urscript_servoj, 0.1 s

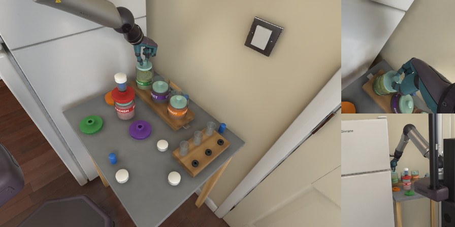R joints -14 47 -24 78 41 24 -31, 716 8 164, 0 -2 -100, 100 2 0, 7, tips 17 31 124, 17 62 125, 7 45 62, -10 43 56, -22 42 51. Torso joints 702. Camera 171 -468 630, 58 34 -74, 57 -82 7
servoj([-0.2480, 0.8245, -0.4178, 1.3665, 0.7069, 0.4123, -0.5351])
rq_move(235)
set_thumb([0.017, 0.031, 0.124])
set_index([0.017, 0.062, 0.125])
set_middle([0.007, 0.045, 0.062])
set_ring([-0.010, 0.043, 0.056])
set_little([-0.022, 0.042, 0.051])
set_torso([0.702])

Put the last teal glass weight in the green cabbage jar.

servoj([-0.2303, 0.8497, -0.3848, 1.3786, 0.7203, 0.3671, -0.5600])
rq_move(255)
set_thumb([0.019, 0.050, 0.118])
set_index([0.019, 0.044, 0.118])
set_middle([0.007, 0.044, 0.063])
set_little([-0.021, 0.041, 0.052])
